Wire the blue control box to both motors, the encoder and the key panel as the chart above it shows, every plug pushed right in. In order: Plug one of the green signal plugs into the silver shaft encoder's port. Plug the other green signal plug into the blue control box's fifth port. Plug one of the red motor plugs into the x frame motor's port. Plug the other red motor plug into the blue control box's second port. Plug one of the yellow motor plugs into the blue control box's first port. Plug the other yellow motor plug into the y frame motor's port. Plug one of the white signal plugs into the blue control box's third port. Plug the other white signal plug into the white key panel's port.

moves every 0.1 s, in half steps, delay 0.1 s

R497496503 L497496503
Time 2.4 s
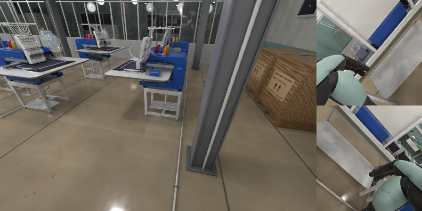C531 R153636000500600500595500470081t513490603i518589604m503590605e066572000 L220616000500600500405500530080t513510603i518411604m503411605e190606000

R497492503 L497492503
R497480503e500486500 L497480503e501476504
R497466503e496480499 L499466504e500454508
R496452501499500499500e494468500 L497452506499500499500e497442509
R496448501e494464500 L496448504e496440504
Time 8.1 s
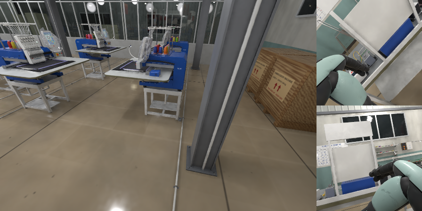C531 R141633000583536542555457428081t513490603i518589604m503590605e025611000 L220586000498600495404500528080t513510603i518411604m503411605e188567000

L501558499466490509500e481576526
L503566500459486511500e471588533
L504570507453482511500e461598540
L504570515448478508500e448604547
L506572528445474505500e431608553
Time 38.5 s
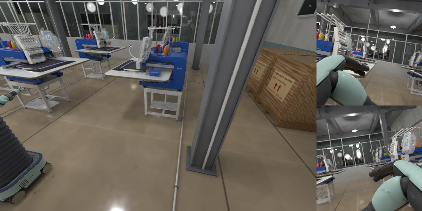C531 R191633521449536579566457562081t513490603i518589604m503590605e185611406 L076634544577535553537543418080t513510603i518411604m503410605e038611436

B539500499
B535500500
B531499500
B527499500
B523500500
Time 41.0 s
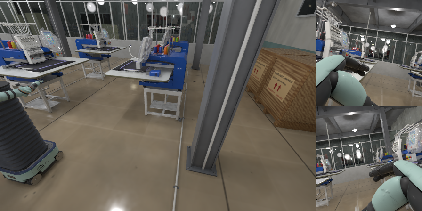C531 R201633564450535579566457562081t513490603i518589604m503590605e195611450 L086634588577535553537543418080t513510603i518411604m503410605e048611480

B542499500
B545499500
B548499500
B552499501
B555499501
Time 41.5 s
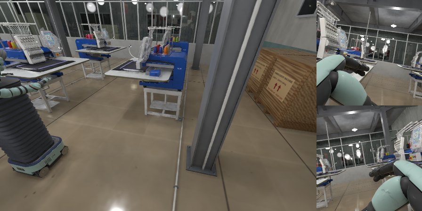C531 R207633589449536579566457562081t513490603i518589604m503590605e200611473 L092634613577535553537543418080t513510603i518411604m503410605e053611503

B558499500
B561499500
B563499501
B565499501
B567499500
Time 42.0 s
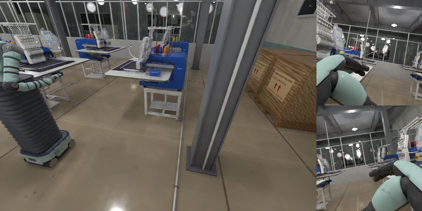C531 R213633621449536579566457562081t513490603i518589604m503590605e207611505 L098634645577535553537543418080t513510603i518411604m503410605e060611534

B569499500
B571499501
B572499501
B573499500
B574498500
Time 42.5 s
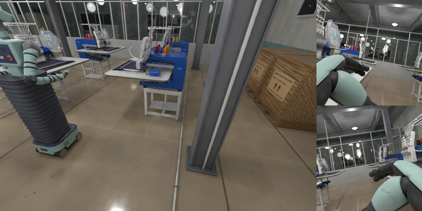C531 R221633659449536578566457562081t513490603i518589604m503590605e215611542 L106634682577535553537543418080t513510603i518411604m503410605e068611572

B574498501
B575499501
B575499501
B574499500
B574499500
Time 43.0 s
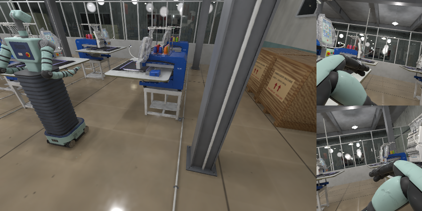C531 R230633699449535578565457562081t513490603i518589604m503590605e224611582 L115634722577535553537543418080t513510603i518411604m503410605e077611611

B574499501
B572498501
B571498500
B570499500
B568499501
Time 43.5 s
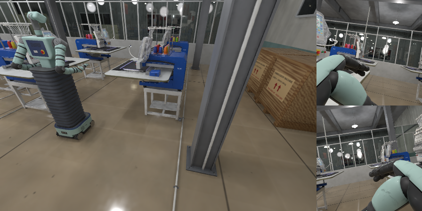C531 R237633735449536578565457562081t513490603i518589604m503590605e232611621 L122634757577535554537543418080t513510603i518411604m503410605e086611650

B565499501
B563499500
B561499500
B558499501
B555499501
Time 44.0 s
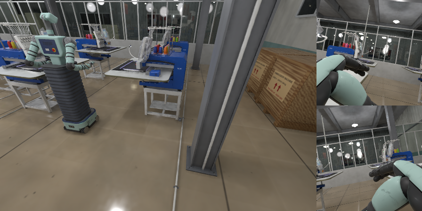C531 R246633774449536578565457562081t513490603i518589604m503590605e240611656 L131634796577535554538543418080t513510603i518411604m503410605e093611685

B552499500
B549499500
B545499501
B542500501
B538500500
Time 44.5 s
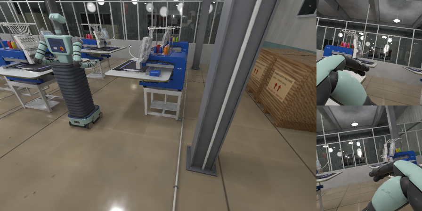C531 R252633801448536578565457563081t513490603i518589604m503590605e246611684 L136634824577535554538543418080t513510603i518411604m503410605e099611712

B534499500
B530499500
B526500500
B522500500
B518499500
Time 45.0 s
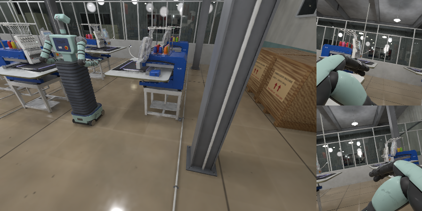C531 R255633819448536578565457563081t513490603i518589604m503590605e250611702 L140634841577535554538543418080t513510603i518411604m503410605e103611730

B513499500
B509500500
hold
B502500500
B504500500
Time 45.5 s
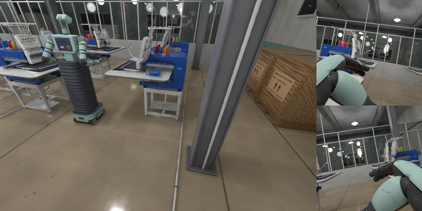C531 R257633826448536578565457563081t513490603i518589604m503590605e251611708 L141634848577535554538543418080t513510603i518411604m503410605e104611736

B508500500
B513500500
B518500500
B522499500
B526499500
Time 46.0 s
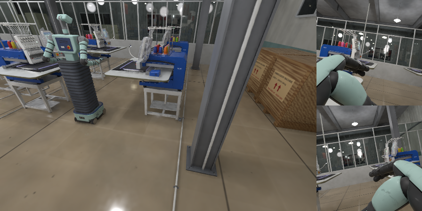C531 R257633830448535578565457563081t513490603i518589604m503590605e252611714 L142634852577535554538543418080t513510603i518411604m503410605e105612743

B530500500
B534500500
B538499500
B542499500
B545499500
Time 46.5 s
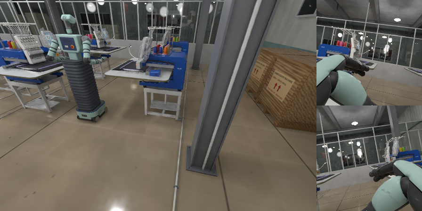C531 R260633845448535578565457563081t513490603i518589604m503590605e256611731 L145634867577535554538543418080t513510603i518411604m503410605e109611759

B549499500
B552499500
B556499500
B558499499
B561499499
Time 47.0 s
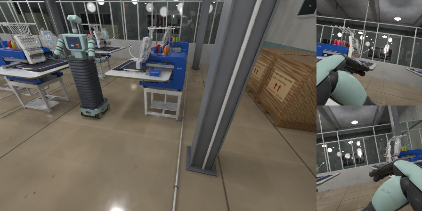C531 R266633871448536578565457563081t513490603i518589604m503590605e262611758 L151634893577535554538543418080t513510603i518411604m503410605e115611786

B563499500
B566499500
B567499500
B569499500
B571499500
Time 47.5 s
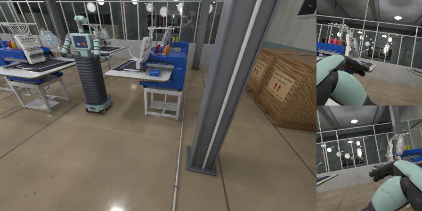C531 R274633909449536578565457563081t513490603i518589604m503590605e269611792 L159634931577535554538543418080t513510603i518411604m503410605e122611821

B572499500
B573498500
B574498499
B575499499
B575499500
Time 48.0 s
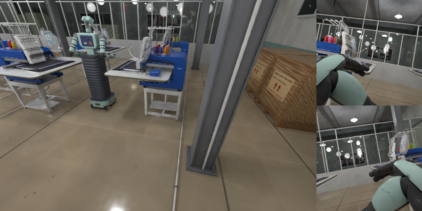C531 R282633948449536578565457562081t513490603i518589604m503590605e277611831 L167634970577535554538543418080t513510603i518411604m503410605e130611860

B574499500
B574499500
B574499500
B573498500
B572498500
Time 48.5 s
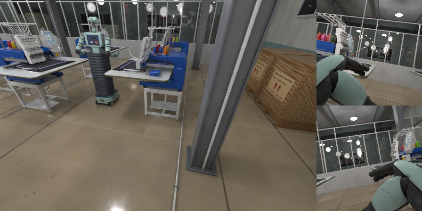C531 R291633988449535578565457562081t513490603i518589604m503590605e285611871 L175634999577535554538543418080t513510603i518411604m503410605e138611900

B571499499
B569499499
B567499500
B566499500
B564499500
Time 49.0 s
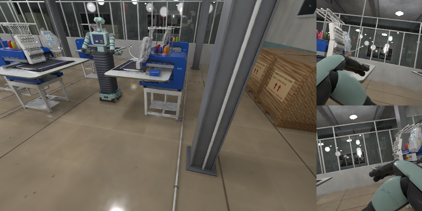C531 R299633999449536578565457562081t513490603i518589604m503590605e293611909 L184634999577535554537543418080t513510603i518411604m503410605e147611938

B561499500
B558499500
B555499500
B552499500
B549499500
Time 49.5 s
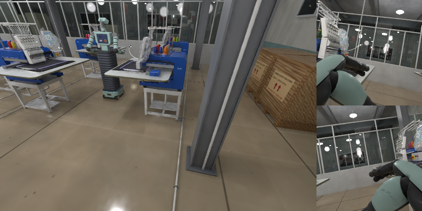C531 R306633999449536578565457562081t513490603i518589604m503590605e300611941 L191634999577535553537543418080t513510603i518411604m503410605e153611970

B545499500
B541499499
B538499499
B534500500
B530500500
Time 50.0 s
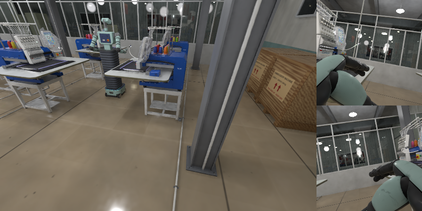C531 R311633999449536578565457562081t513490603i518589604m503590605e305611965 L196634999577535553537543418080t513510603i518411604m503410605e159611994

B526499500
B522499500
B518500500
B513500500
B508500500
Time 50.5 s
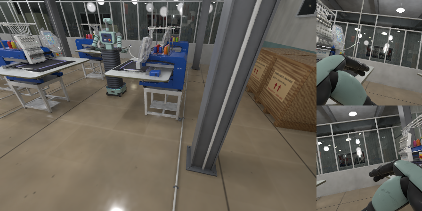C531 R314633999449536578565457562081t513490603i518589604m503590605e308611978 L199634999577535553537543418080t513510603i518411604m503410605e161611999

B504500500
hold
hold
hold
hold
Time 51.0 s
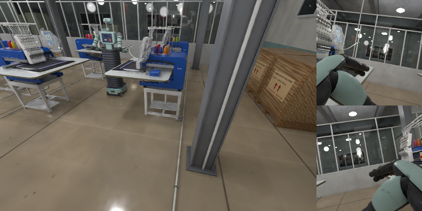C531 R314633999449536578565457562081t513490603i518589604m503590605e308611980 L199634999577535553537543418080t513510603i518411604m503410605e162611999

hold
hold
B502500500
B506500500
B511500500
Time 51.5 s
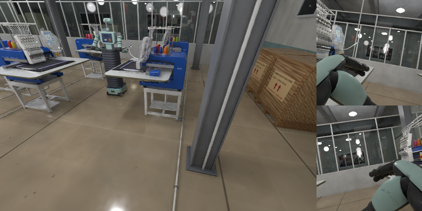C531 R314633999449535578565457562081t513490603i518589604m503590605e308611981 L199634999577535553537543418080t513510603i518411604m503410605e162611999

B515499500
B518499500
B522500499
B527500499
B530499500
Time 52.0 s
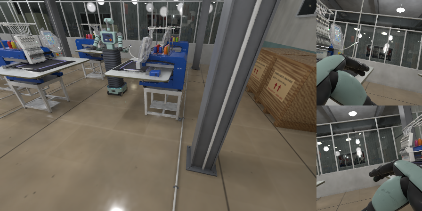C531 R317633999449536578566457562081t513490603i518589604m503590605e311611989 L201634999577535553537543418080t513510603i518411604m503410605e163611999

B534499500
B538499500
B541499499
B544498499
B548498499
